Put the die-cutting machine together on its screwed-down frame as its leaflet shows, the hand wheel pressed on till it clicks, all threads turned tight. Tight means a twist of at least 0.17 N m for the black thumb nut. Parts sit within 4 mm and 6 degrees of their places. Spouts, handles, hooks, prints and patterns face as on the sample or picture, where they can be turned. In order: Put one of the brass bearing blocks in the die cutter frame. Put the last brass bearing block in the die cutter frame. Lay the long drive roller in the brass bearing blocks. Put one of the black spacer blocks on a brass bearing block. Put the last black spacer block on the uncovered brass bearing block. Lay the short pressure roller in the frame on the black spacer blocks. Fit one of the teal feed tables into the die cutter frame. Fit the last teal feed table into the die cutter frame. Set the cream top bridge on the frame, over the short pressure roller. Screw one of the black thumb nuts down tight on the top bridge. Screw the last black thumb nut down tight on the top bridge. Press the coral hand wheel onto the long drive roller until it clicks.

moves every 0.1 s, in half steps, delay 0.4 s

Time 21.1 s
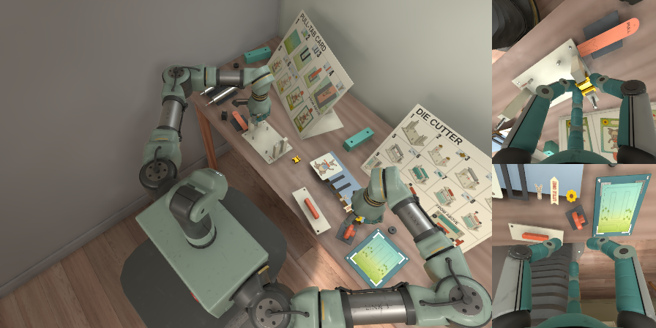C561 R582730331500600500509500400045t500469646i527515647m474515647e600666263 L507757442497600500441498581017t500535645i505502644m492503644e439693432

L499520498
L499512498
hold
hold
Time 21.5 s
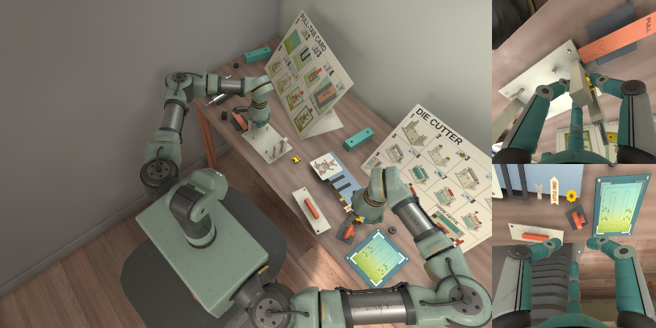C561 R582730331500600500509500400045t500469646i527515647m474515647e600666263 L507765442497600500441498581017t500535645i505502644m492503644e439697432

hold
hold
Lt500488496i500496501m501497501
Lt500496499i500499500m501498500
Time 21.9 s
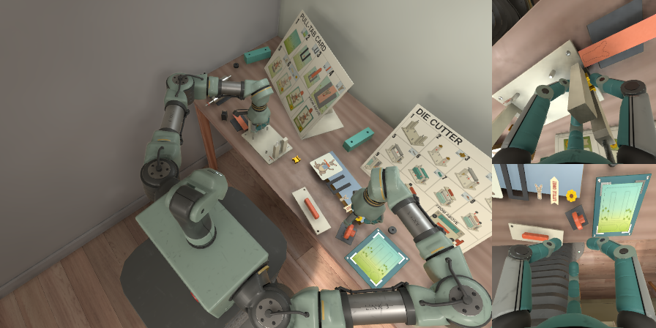C561 R582730331500600500509500400045t500469646i527515647m474515647e600666263 L507769442498600500441498581017t500535645i505502644m492503644e439698432

Lt500501500i501500500m499500500
L500498496t500503500i502501499m498501499
Lt500504500i503500499m497501499
Lt500504500i504499500m496499500
Lt500513502i518488502m482487502
